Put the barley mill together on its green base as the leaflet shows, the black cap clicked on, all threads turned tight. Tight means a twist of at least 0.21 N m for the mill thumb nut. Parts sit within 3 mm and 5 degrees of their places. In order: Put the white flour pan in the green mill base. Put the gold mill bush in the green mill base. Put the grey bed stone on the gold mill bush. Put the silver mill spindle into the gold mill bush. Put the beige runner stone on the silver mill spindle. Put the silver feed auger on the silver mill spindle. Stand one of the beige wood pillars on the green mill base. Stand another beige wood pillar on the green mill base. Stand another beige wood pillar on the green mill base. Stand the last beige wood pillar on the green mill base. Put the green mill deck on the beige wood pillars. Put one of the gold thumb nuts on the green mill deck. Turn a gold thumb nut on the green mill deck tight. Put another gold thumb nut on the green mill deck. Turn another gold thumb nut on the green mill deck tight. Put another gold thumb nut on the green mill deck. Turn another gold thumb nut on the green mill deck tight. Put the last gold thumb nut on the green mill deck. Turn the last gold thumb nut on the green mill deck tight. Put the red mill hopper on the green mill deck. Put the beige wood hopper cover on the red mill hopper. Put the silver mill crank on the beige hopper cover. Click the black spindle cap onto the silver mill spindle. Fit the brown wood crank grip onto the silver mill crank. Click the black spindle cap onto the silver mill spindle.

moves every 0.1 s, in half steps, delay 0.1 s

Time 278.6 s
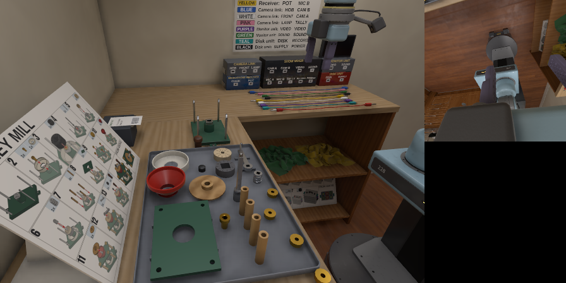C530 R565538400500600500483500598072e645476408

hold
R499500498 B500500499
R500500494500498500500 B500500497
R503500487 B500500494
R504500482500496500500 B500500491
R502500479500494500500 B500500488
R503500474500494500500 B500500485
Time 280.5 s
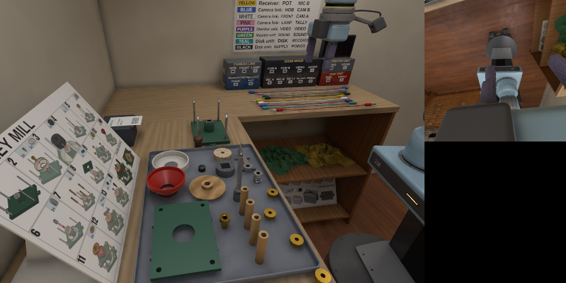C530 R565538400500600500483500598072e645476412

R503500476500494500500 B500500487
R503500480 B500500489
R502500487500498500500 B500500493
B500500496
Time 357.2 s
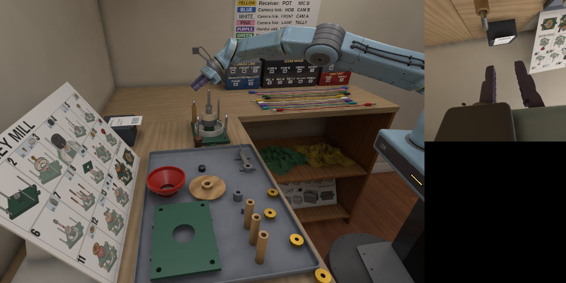C530 R478572474425558469538500408027e580531444

R532488400503500489500
R536508391503500489500
R537516386504500491500
R537518386506500490500e521458397
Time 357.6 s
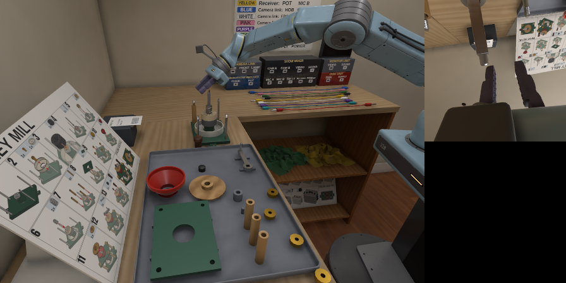C530 R485570453429564470538499408027e583515424

R537518386505500488500
R536518387503500489500
R536518388503500489500
R538518387504500491500
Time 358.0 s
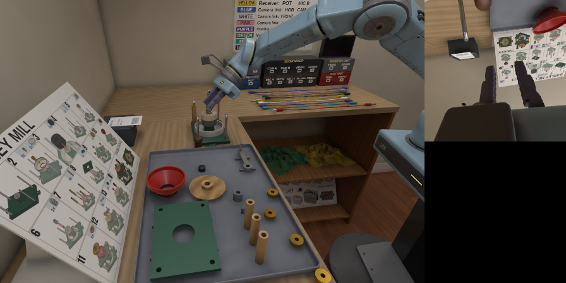C530 R493574428434570472538500407027e588507403

R537518386504500491500e535484414
R537518386503500489500e535492414
R536518387503500489500
R537516390504500491500
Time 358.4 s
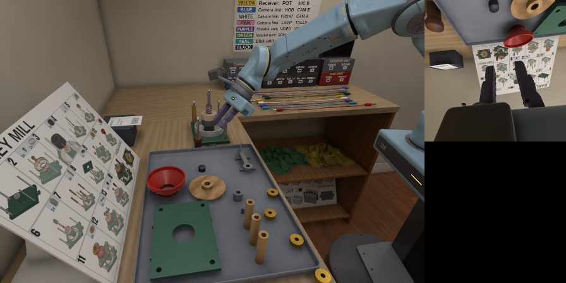C530 R501578403439575474538499408027e596503385

R538516387504500491500
R536516388504500491500
R536518388504500491500e542512427
R537518388504500491500
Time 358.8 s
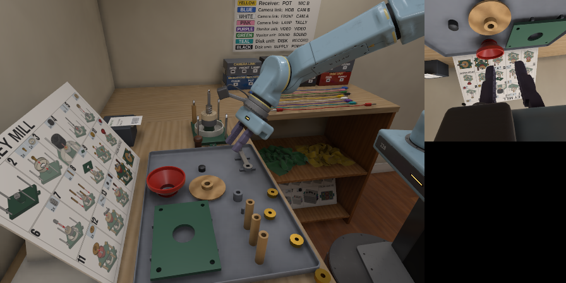C530 R510581379444580477538500407027e605502369

R537516386504500491500
R536516388504500491500
R538518387503500489500
R536516391504500491500
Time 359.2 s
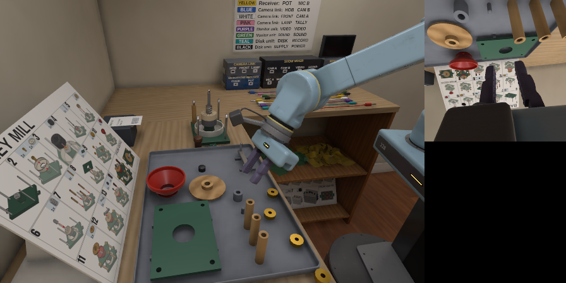C530 R518585355450584479538500407027e614505354

R533514399502500492500
R528512414503500494500e533536452
R519510439502500495500
R514506463501500497500
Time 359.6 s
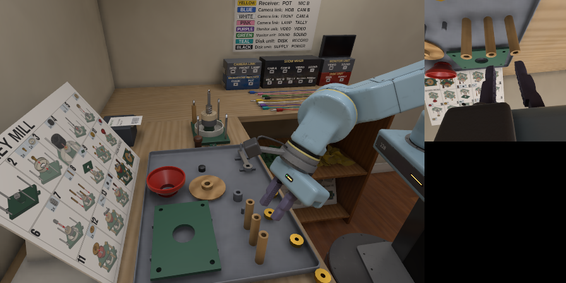C530 R525588335455587482538500407027e622512343

R506502485
hold
hold
R500500500
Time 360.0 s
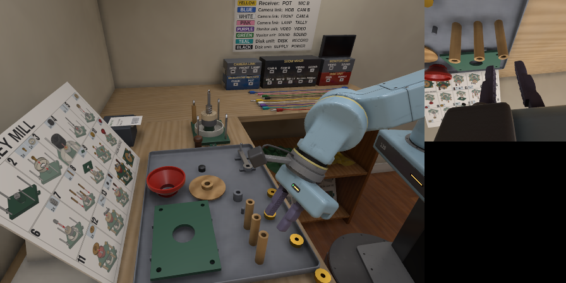C530 R526588331456588482538500407027e624514340

hold
R496508497
R491516496
R486528492
R484534491
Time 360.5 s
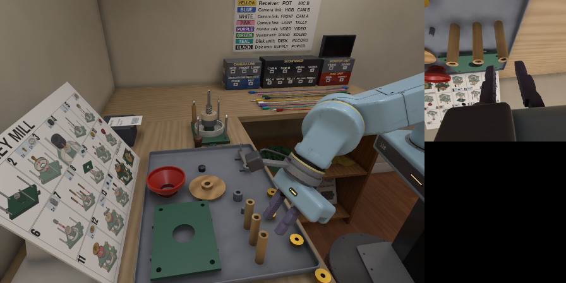C530 R525591331456588482538500407027e623516340

R484536491
R486530492
R492522493
R493514495
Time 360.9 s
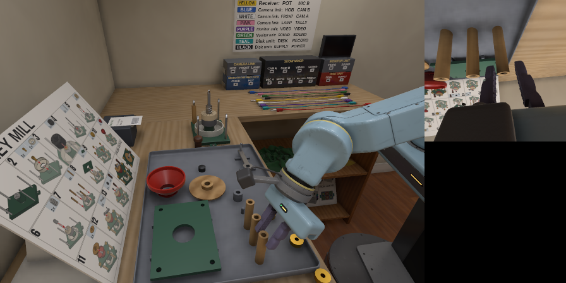C530 R522597329456588482538500407027e620522340

R496506497
hold
hold
R500500500500500500488
hold
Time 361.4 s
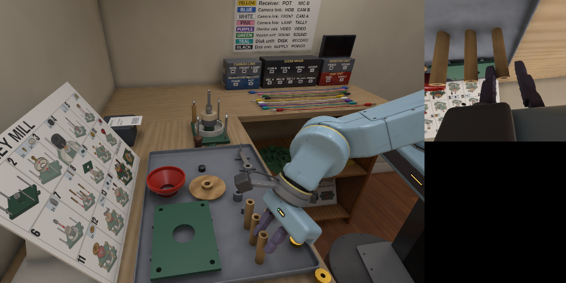C530 R521599328456588482538500407027e619524340

hold
hold
R500500500500500500496
hold
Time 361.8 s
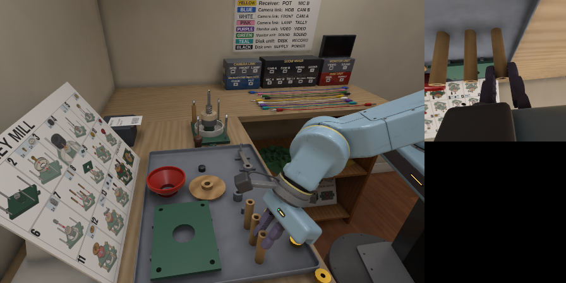C530 R521599328456588482538500407017e619524340

hold
R500488500
R500472500
R500448500
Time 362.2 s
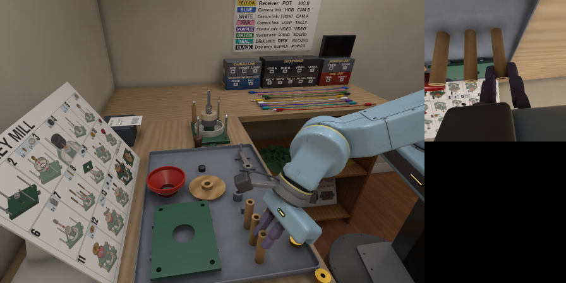C530 R521598328456588482538500407017e619523340

R499430503
R498422508
R494426517
R489436534
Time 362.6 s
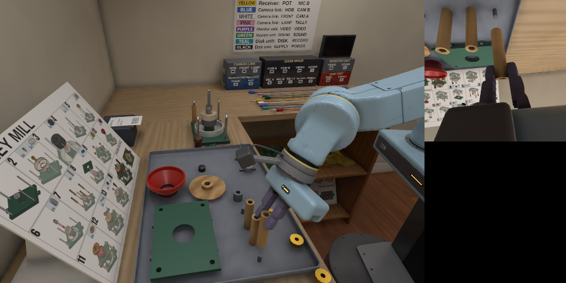C530 R521584329456588482538500407017e621516342

R482442551
R475458575
R469474593e469478542
R465486606
